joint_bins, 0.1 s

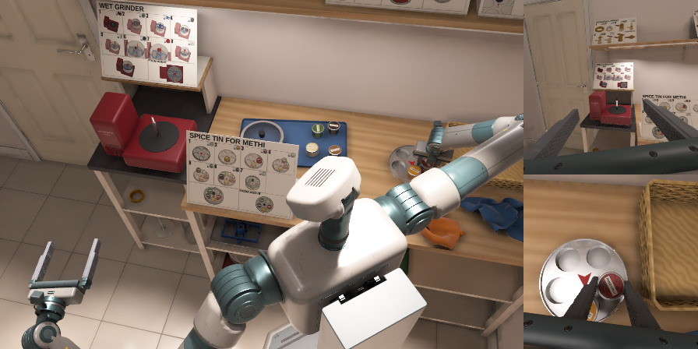R joints 0 98 -45 109 -127 40 87, 386 -681 44, 23 -24 -94, -73 -69 0, 51. L joints -17 44 62 111 -67 68 -35, 451 579 404, 87 -48 -7, -47 -87 12, 128. Torso joints 779. Base. Camera -349 321 1526, 55 -22 -81, -45 -89 -6

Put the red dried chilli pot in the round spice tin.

128 128 128 128 129 128 127 131 128 128 128 128 128 128 128 255 128 128 128 128
